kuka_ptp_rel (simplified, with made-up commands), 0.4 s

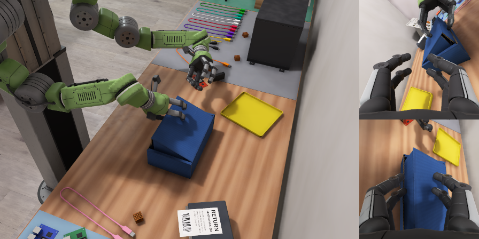R joints -14 -34 74 71 60 -99 37, 482 35 119, 29 59 -75, 91 6 40, 59, tips 18 -38 147, 18 37 147, -18 36 147, -18 -36 147. L joints 36 -16 62 40 128 -125 -14, 512 208 144, 42 -90 -9, -58 -19 -79, 34, tips 18 25 146, 18 -25 147, -18 -25 146, -18 25 147. Torso joints 743. Base. Camera 827 -660 891, -29 63 -72, 90 44 3

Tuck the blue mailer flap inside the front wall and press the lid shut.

R: PTP_REL {A1 1.20, A2 8.61, A3 3.42, A4 -14.36, A5 8.22, A6 -12.14, A7 10.12}
R: GRIP(59.3)
R: SET_middle({middle_x 0.0, middle_y 0.9, middle_z 0.1})
R: SET_ring({ring_x 0.0, ring_y -1.2, ring_z 0.5})
L: PTP_REL {A1 -0.01, A2 0.06, A3 -0.03, A4 -0.04, A5 -0.02, A6 0.02, A7 -0.01}
L: GRIP(33.3)
